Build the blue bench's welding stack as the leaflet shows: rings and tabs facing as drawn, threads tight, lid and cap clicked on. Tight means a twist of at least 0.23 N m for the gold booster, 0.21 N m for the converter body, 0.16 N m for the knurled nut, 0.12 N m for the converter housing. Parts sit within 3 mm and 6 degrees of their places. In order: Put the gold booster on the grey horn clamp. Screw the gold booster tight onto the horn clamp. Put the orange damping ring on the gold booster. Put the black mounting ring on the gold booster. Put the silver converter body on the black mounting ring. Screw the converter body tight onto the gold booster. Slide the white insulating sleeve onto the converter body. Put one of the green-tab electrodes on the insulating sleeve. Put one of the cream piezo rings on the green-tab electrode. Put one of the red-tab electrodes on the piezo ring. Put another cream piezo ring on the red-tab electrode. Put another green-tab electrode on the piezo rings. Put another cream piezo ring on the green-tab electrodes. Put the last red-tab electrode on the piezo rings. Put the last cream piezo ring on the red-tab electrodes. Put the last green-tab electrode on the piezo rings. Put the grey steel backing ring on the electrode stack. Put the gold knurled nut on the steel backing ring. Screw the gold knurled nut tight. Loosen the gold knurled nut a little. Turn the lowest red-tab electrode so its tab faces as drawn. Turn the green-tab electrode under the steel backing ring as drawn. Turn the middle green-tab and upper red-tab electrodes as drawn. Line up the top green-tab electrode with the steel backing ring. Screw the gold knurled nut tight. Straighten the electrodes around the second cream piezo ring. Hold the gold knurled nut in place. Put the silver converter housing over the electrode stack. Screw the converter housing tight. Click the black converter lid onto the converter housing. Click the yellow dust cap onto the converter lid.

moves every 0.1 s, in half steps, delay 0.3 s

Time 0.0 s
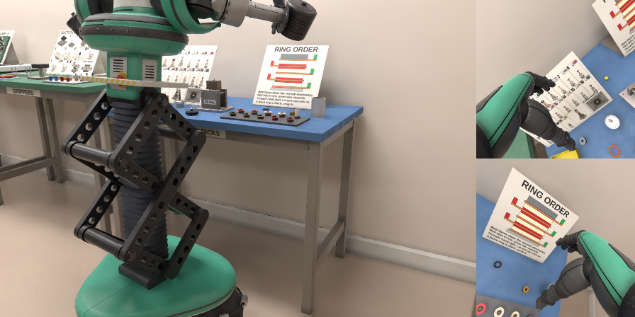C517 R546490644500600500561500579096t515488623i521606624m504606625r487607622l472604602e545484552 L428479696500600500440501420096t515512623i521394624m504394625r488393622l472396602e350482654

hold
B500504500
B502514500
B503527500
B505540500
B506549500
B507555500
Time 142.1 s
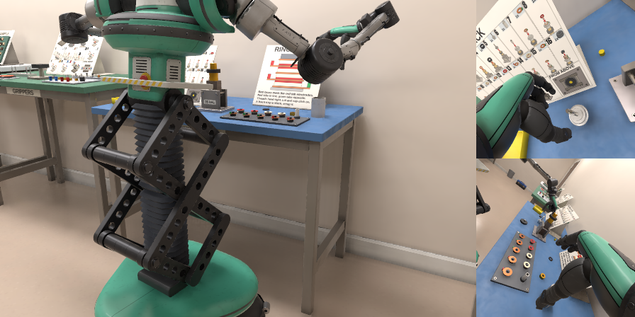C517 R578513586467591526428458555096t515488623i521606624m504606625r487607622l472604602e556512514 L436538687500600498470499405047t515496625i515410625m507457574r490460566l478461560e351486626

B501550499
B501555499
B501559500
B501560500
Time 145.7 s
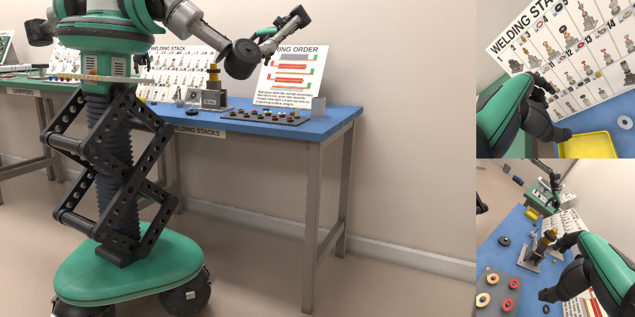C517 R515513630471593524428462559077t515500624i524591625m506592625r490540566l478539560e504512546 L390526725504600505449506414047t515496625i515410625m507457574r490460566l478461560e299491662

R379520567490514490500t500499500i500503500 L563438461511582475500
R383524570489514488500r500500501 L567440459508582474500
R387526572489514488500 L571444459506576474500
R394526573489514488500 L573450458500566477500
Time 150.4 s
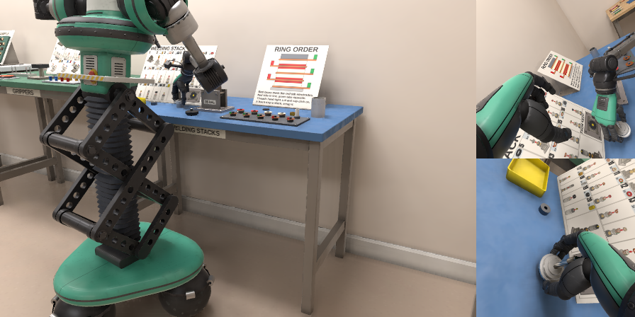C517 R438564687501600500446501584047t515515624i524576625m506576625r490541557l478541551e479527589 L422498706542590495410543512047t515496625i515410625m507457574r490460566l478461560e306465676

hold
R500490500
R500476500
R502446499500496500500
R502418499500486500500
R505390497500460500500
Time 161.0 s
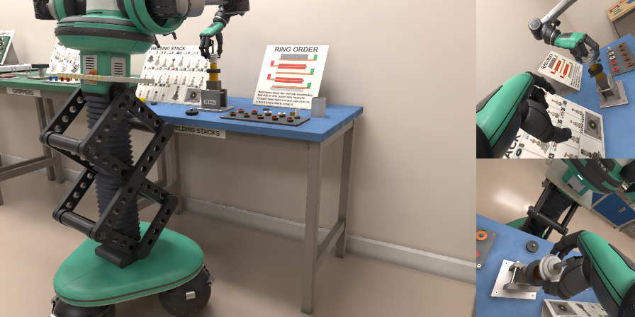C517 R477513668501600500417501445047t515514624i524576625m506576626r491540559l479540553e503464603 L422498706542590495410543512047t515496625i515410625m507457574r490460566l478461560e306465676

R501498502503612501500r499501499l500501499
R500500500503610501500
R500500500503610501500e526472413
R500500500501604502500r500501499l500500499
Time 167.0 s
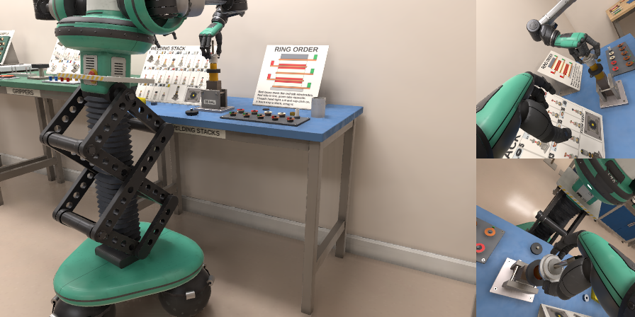C517 R477513668500600500438500421047t515515624i524577625m506576625r490540562l479539556e499463609 L422498706542590495410543512047t515496625i515410625m507457574r490460566l478461560e306465676

R500500500500542500500i499490498r500501498l500501498
R500500500500584500500e544502449
R502500499501606502500
R502498499501610502500r499501498l500501499e559498415
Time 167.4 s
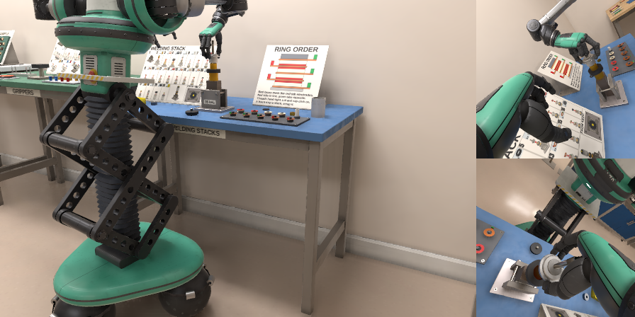C517 R477513668501600500430501428047t515514624i524576626m507576625r491540559l479540553e500464607 L422498706542590495410543512047t515496625i515410625m507457574r490460566l478461560e306465676

R501500502501612502500
R501500502500612500500e546488404
R500498500500612500500r500502499l500501499
R500500500503610501500e527470411
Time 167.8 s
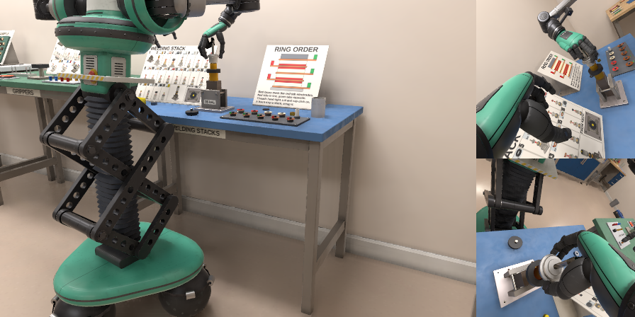C517 R477513668501600500400501496047t514514624i524576625m507576625r490541557l478541552e511464591 L422498706542590495410543512047t515496625i515410625m507457574r490460566l478461560e306466676

R500500500503604501500 Le501500502
R500498500503600501500e507450440
R500500500501594502500e497440458
R500500500501586502500
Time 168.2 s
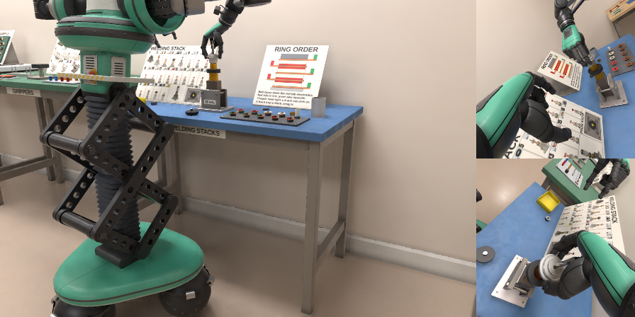C517 R477513668501600500425501567047t515514624i524576625m507576625r490543556l478542551e517458574 L422498706542591495410543512047t515496625i515410625m507457574r490460566l478461560e306464676

R500500500500582500500
R499500498500584500500e491474508
R500500500500586500500t504518497
R500500500499592498500
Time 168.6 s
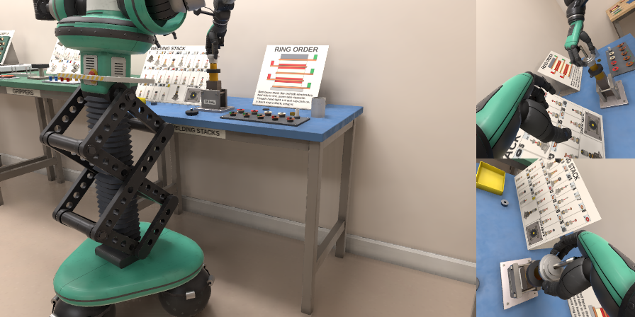C517 R477513668500600500472500596047t515514624i524576625m507576625r490543556l478542551e516449569 L422498706542590495410543512047t515496625i515410625m507457574r490460566l478461560e306465676

R500500500499602498500
R498500501499610498500e462470582
R500500500499612498500
R500498500499610498500e447482593
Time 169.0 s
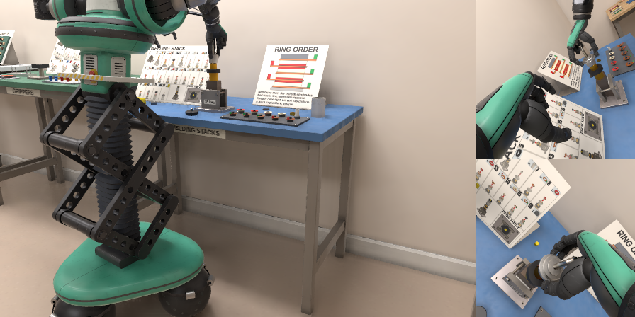C517 R477513668499600500542500591047t516514624i524576625m507576625r490543556l478542551e513443576 L422498706542591495410542512047t515496625i515410625m507457574r490460566l478461560e306465676

R500498500499610498500
R498498501498588497500t501509499i500495499m500496499
R498498501496546498500t500501500i500501500m500501500
R498498501497514499500t501499500
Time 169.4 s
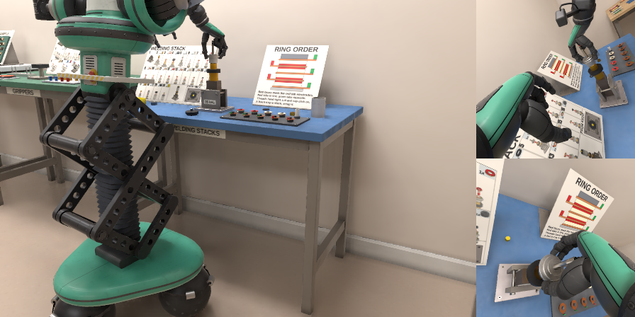C517 R477513668499600501590500543047t515513624i524576625m506575625r490543556l478542551e506440589 L422498706542591495410543512047t515496625i515410625m507457574r490460566l478461560e306465676

Rt502499500i500502500m500501500
Rt502499500i500502500m500502500
Rt501498500i500503500m500503500
Rt500494500i500507500m500508500r500499504l501498502
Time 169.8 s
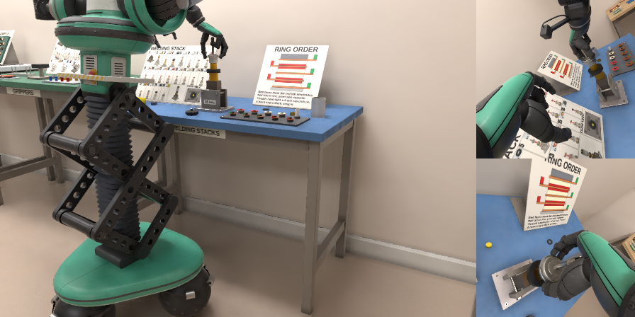C517 R477513668500600501599500515051t515511624i524578625m507577625r490543556l478542551e500440599 L422498706542591495410543512047t515496625i515410625m507457574r490460566l478461560e306465676

Rt500496500l500499503
Rt500499500r500497504l501498506
Rt500501500i500502500r500499505l500499504
Rr500499505
Rr500500504l500500502
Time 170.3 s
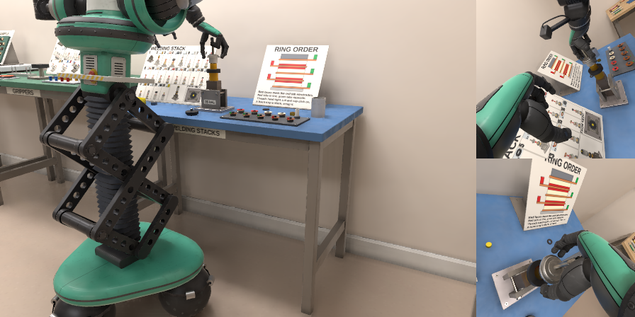C517 R477513668500600500599500515063t515507624i524584625m507585625r490542559l478541553e500440599 L422498706542590495410543512047t515496625i515410625m507457574r490460566l478461560e306465676

R500500500500476500500e507492484
R500500500501436502500l500500502
R500500500501404502500r500500501e545498426
R501500497500392500500l501500501
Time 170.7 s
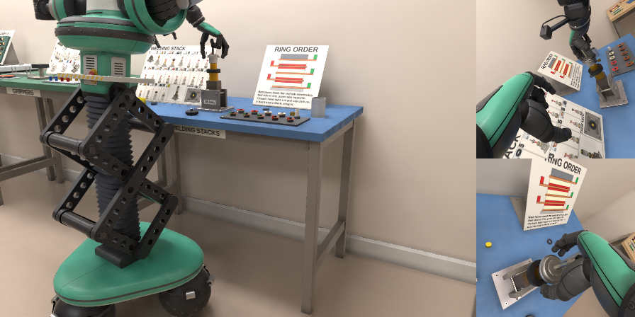C517 R477513668500600500599500516063t515508624i524586625m507585625r490540565l478540558e500440598 L422498706542590495410543512047t515496625i515410625m507457574r490460566l478461560e306465676

R499498498500388500500e549518409
R498498501501388502500l501499501
R498498501503394501500e531526426
R499500498503404501500
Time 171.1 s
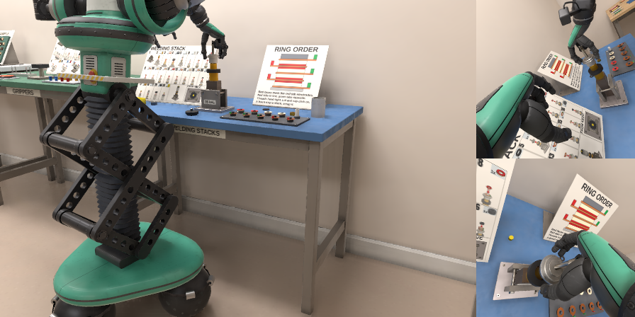C517 R477513668500600500568500573063t515508624i524586625m507585625r490540566l479540559e510441582 L422498706542590495410543512047t515496625i515410625m507457574r490460566l478461560e306465676

R500498500501410502500
R500498500501412502500
R501498502501414502500
R501498502501412502500e515576510
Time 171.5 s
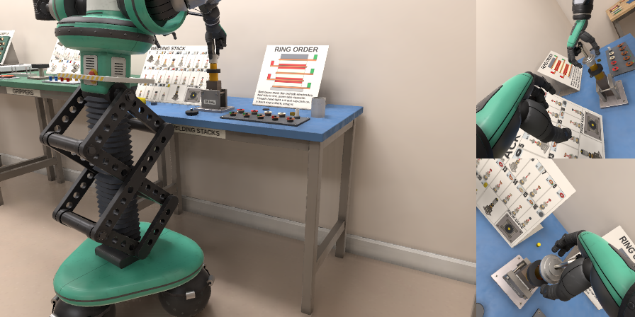C517 R477513668501600500510500599063t515508624i524586625m507586625r490540566l479539560e514445572 L422498706542590495410543512047t515496625i515410625m507457574r490460566l478461560e306466676

R500500500501404502500
R501502497499398503500
R499498498499392503500
R497498499499390503500
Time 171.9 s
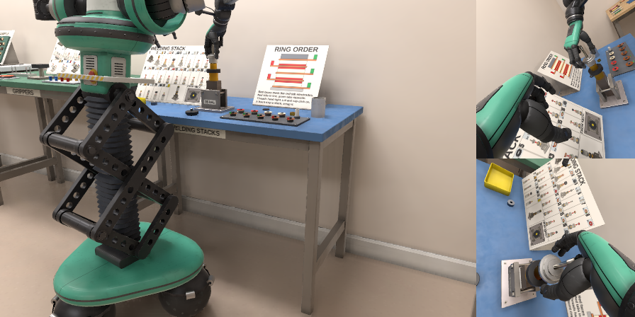C517 R477513668501600500443501582063t515508624i524586625m507586625r490540566l479539560e518459572 L422498706542590495410543512047t515496625i515410625m507457574r490460566l478461560e306466676

R497500499500390500500e465516592
R497500499500390500500t500505500i500495500m500496500
R499498498499390498500m500495500
R499500498497390499500t500505500i500495500m500495500e441496594
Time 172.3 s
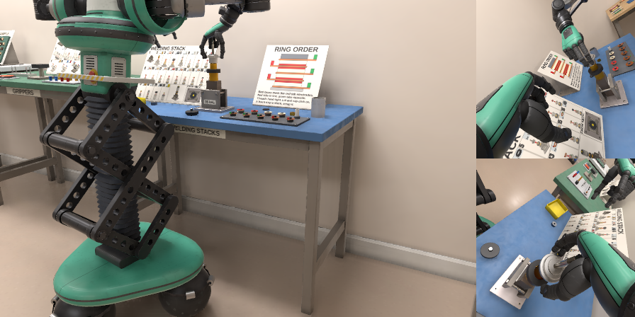C517 R477513668500600501402500521063t515508624i524586625m507586625r490540566l479539560e514466587 L422498706542591495410542512047t515496625i515410625m507457574r490460566l478461560e306465676

R500498500497388499500t500504500i500495500m500495500
R500498500499406498500t499500500i500495500m500495500e446480563
R499498498498446497500i500495500m500495500
Rt499502500i500499500m499500500
